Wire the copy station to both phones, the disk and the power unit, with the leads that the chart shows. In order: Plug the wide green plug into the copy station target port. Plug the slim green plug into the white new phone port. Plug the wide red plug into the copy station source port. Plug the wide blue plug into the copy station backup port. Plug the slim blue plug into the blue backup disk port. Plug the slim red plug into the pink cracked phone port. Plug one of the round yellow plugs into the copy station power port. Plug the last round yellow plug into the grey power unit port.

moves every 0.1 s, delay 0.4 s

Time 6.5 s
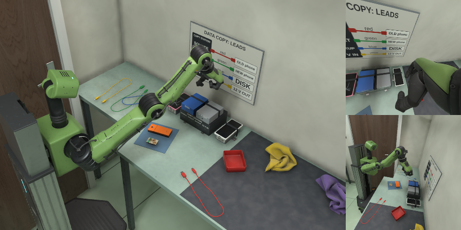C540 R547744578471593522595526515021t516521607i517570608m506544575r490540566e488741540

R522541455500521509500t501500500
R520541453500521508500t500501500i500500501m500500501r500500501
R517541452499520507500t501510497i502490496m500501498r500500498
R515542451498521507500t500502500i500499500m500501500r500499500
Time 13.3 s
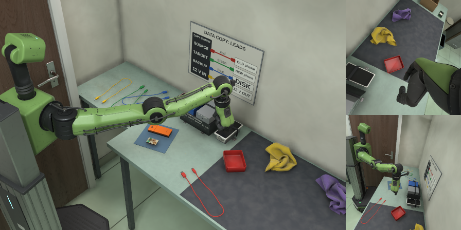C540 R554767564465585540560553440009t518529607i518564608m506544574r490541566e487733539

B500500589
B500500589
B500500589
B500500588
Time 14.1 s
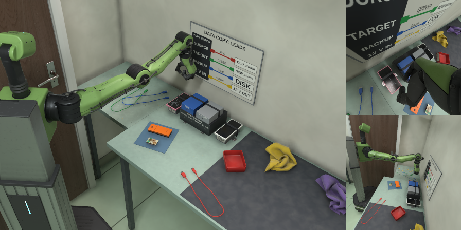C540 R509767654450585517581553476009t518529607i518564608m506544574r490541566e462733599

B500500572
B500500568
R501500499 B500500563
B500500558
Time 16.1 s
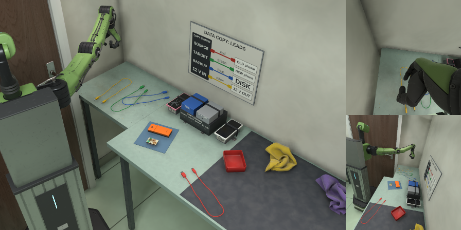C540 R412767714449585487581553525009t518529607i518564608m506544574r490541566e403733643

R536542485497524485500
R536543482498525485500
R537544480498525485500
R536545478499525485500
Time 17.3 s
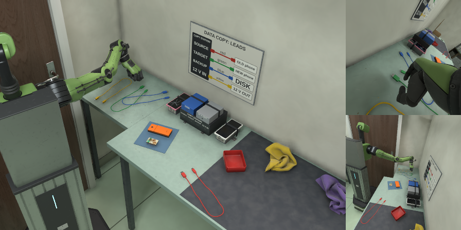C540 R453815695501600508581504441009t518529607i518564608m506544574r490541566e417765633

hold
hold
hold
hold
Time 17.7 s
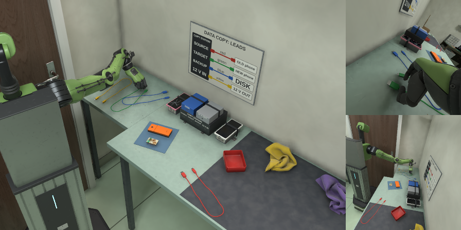C540 R458821691509599508574499432009t518529607i518564608m506544574r490541566e418767632

hold
R499499500
hold
hold
R499500500
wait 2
R499502500500499500500
R498504501
R498505502501498500500
R498505502
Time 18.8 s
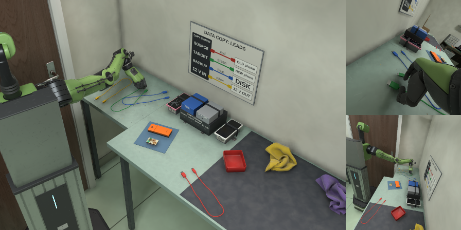C540 R458820691508599508574499432009t518529607i518564608m506544574r490541566e418767632

R498506501501498499500
R498506501
R499505501
R499505501501499500500
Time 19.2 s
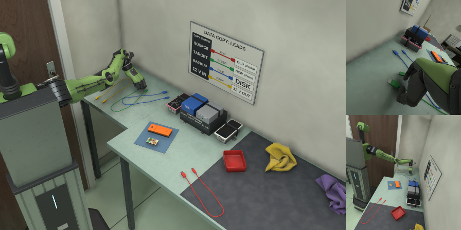C540 R457822691508599509575500434009t518529607i518564608m506544574r490541566e417768632

R499506501
R500506500
R501505499
R500500500
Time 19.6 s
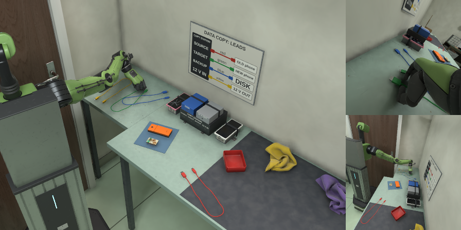C540 R457824692509599510576500435009t518529607i518564608m506544574r490541566e417769631

hold
Rt499500500
hold
R500500499
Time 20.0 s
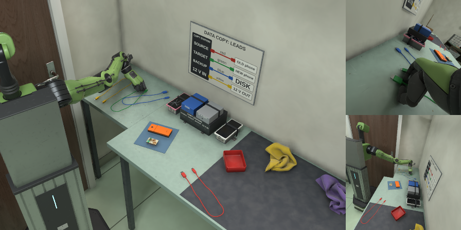C540 R457826692509599511576500436009t518529606i518564607m506544574r490541566e416769632

hold
R500501499
R501503499
R501506499
R501508498
R500500500
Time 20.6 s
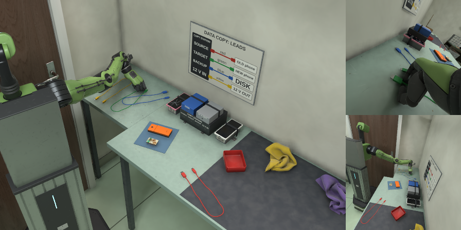C540 R457826692509599511576500435009t517529606i518564608m506544574r490541566e416769631

Rt500499501
Ri499501501
Rt500500501
hold
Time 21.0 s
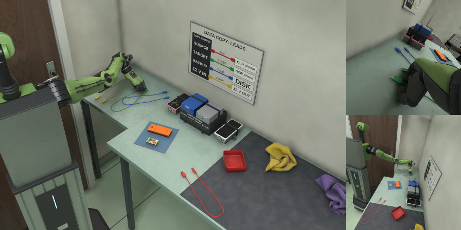C540 R456826692509599511576500435009t518530606i518564607m506544574r490541566e416769632

R500501500
Rt500504500i500496500
Rt500505500i501495500
hold
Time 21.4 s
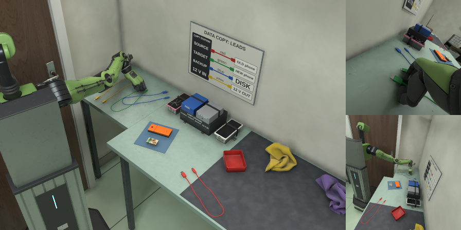C540 R457825692509599511576500435010t517529607i518564608m506544574r490541566e416769631

Ri501495500
Ri500495500
Rt500502500i500495500
Rt500502500i500495500
R500500500t500503500i501495500
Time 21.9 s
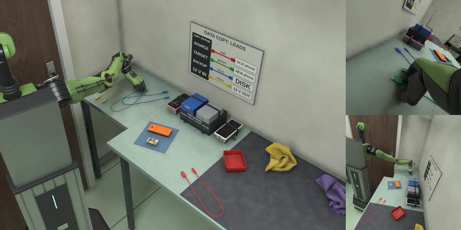C540 R457826692509599511576500435003t517533606i518560608m506544574r490541566e416769631

Rt500503500i501495500
R500501500t500503500
Rt501503498i501496498
Rt501504498i501495497m500500498r500500498
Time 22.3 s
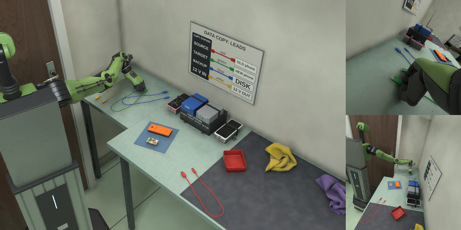C540 R457826692509599511576500435000t517536606i519555608m506544574r490541566e416769631

R500501500
Rt500504498m500500497r500500498
hold
hold
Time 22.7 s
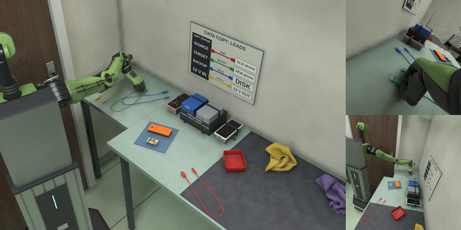C540 R457825692509599511576500435000t518537606i520552608m506544574r490541566e416769631

R499484504500497498500
R498469507501493496500
R494466509502488492500
R488474507503483490500r500500499
R480485503503480488500
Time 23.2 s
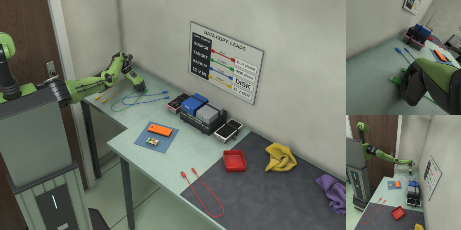C540 R457825692509599510577500436000t518537606i520552608m506544571r490541564e417769631

R474492498502478489500
R471495497500476491500
R472494498498476494500
R473495497498479495500
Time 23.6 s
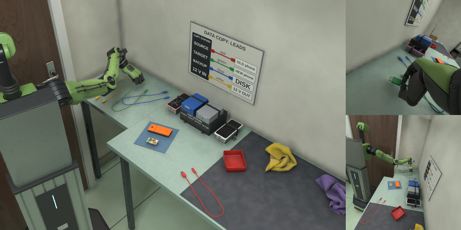C540 R454813696518597516587492452000t518537606i520552608m506544571r490541563e424775625

R476498494499483496500
R485499495499489497500
R494500498
hold
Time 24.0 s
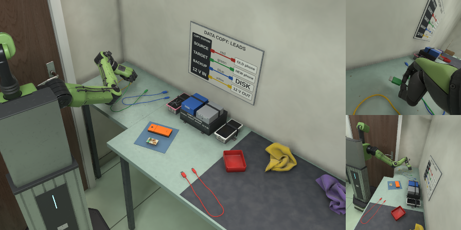C540 R443810695523594523596480482000t518537606i520552608m506544571r490541563e430780617

R499500501
hold
hold
B499500499
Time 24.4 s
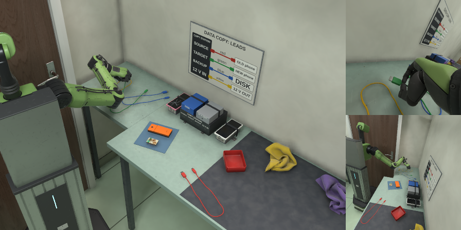C540 R437810693524594526597477496000t518537606i520552608m506544571r490541563e431781614

B492500493
B480500481
R502499498 B465501467
B453502454
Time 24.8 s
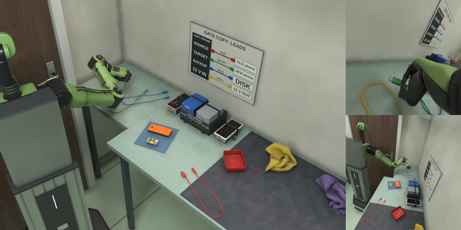C540 R437810693524594525597477495000t518537606i520552608m506544571r490541563e431781615

B443503445
R501499499 B437503441
B436503440
B439503442
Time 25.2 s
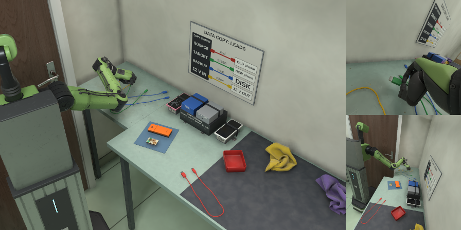C540 R453810679525594523597477489000t518537606i520552608m506544571r490541563e445781597

B445503447
B455502458
R498500501 B468501471
B483501485
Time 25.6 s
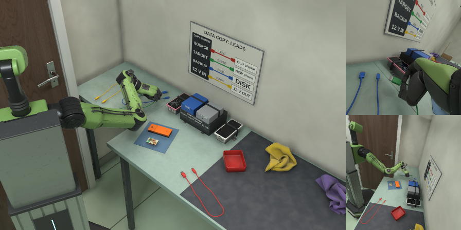C540 R492810639529594519593477473000t518537606i520552608m506544571r490541563e470781559

R497501503
hold
hold
hold
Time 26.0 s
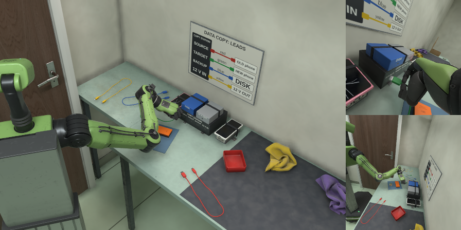C540 R512810608531594516590477463000t518537606i520552608m506544571r490541563e480781536

hold
hold
hold
R505501496501506500500
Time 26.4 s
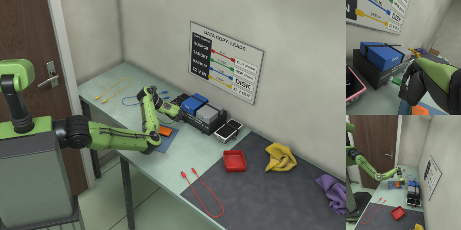C540 R512810609531594516590477463000t518537606i520552608m506544571r490541563e480781537

R511503491502512500500
R516509486503517500500
R516516483503518499500
R510521482501515499500
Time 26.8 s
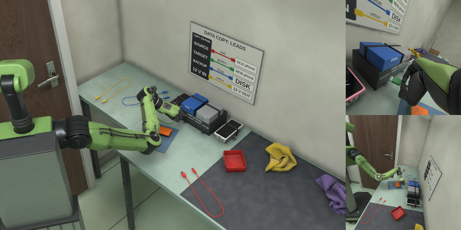C540 R512810608531594516590477462000t518537606i520552608m506544571r490541563e480781537

R502521484500511499500
R499514490
R499505496
hold
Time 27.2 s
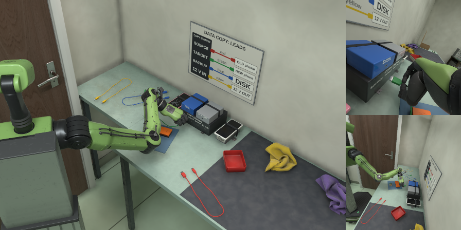C540 R519815602534593512578479441000t518537606i520552608m506544571r490541563e479782538

hold
R500500500
hold
hold
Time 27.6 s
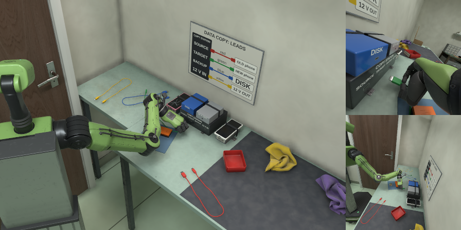C540 R519820599536593509574478436000t518537606i520552608m506544571r490541563e478783537

hold
R500499500500501501500
R502499502499502502500
R503499504499503504500
R504499505498504506500
R504498505497505507500
R504498505498506508500
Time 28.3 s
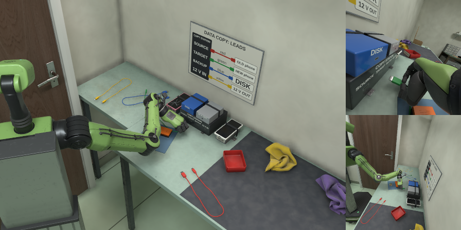C540 R519819599535593508573479435000t518537606i520552608m506544571r490541563e478783538

R504498506499505508500
R503498506500505507500
R503497505500504506500
R503498504501502504500
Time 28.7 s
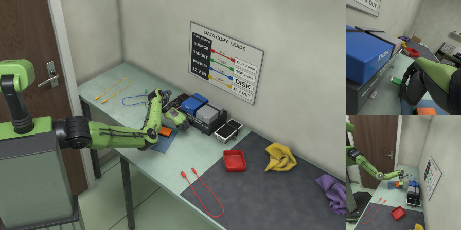C540 R521819601526597503570484431000t518537606i520552608m506544571r490541563e475780544

R504499504
R504500504502500501500
R504500504
R503499504501500501500
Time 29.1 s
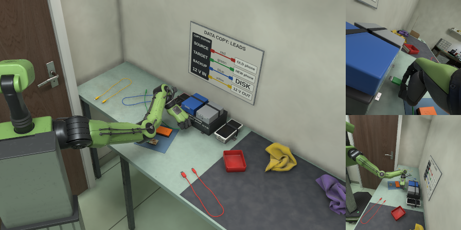C540 R522818603517599502568489427000t518537606i520552608m506544571r490541563e473777550

hold
hold
R501500501
Rt501505498i500494497m500500499
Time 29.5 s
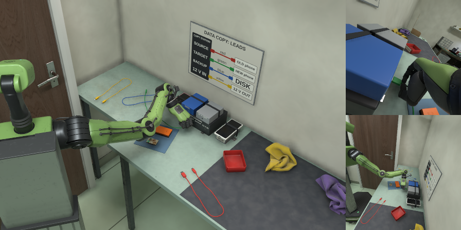C540 R523819605516599504568492427000t517537606i520552608m506544571r490541563e473776552

R501500501500500500500
Rt501506497i501493496m500500498r500500499
Rt502507496i502493495
Rt502508496i502492495r500501498
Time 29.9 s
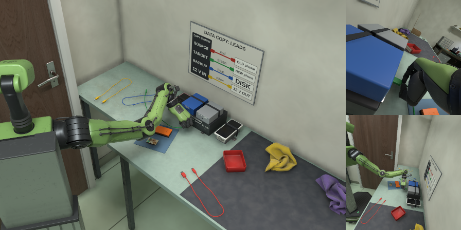C540 R523819605515599504568492427000t517537606i520552608m506544571r490541563e473776552

Rt502509496
Rt501509495i499491494m500500499
Rt502510495i502491494
Rt502511494i502490493m500500499r500500499
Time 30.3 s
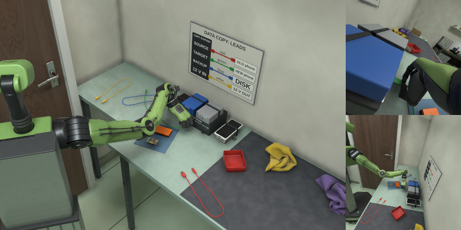C540 R523819605515599504568492427000t517537606i522551608m506544569r490541562e473775552

Rm500500499
R501500502500500500500t503512494i503489493
R503500503501499501500t503512493i502488492m500500499
R504500505502499501500
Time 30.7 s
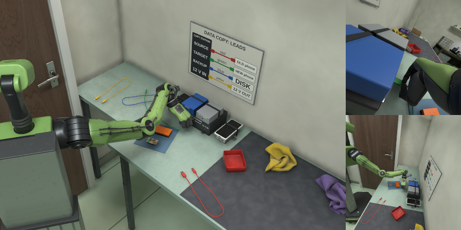C540 R523819605515599504568493427000t516538606i519551608m506544568r490541561e473775552

R505500506502500501500t503514492i503487491r500500499
R506500506502500501500
R507501507502499502500t504515491i503486490m500500499
R506501506502499502500
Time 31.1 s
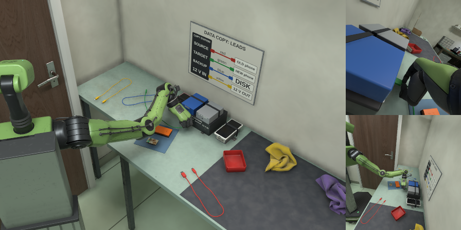C540 R524819605514599505568494427000t516538606i519551608m506544567r490541560e473775553

R506500506t505516491i504485489m500501498r500501499
hold
R502502502499500499500t505517490i504484488
hold
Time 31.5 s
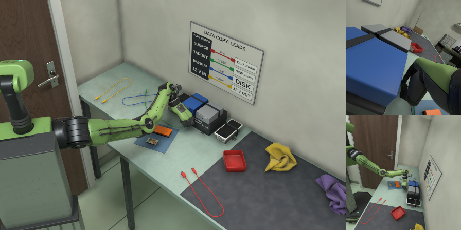C540 R525818607512599507568497427000t515538606i519551608m506544566r490541559e472773554

Rt505518488i504482486r500500499
hold
hold
Rt505519487i504481485m500500499r500500499
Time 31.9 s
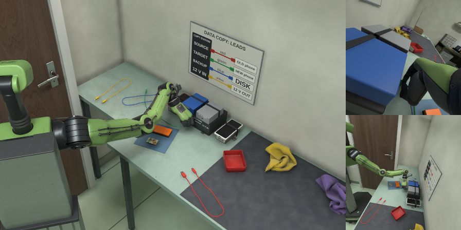C540 R524819607513599507568496427000t515539606i519552608m506545565r490542558e472774554

R501502501500500500500 B500500500
Rt506520486i505480484m500500498
hold
hold
Ri505481485
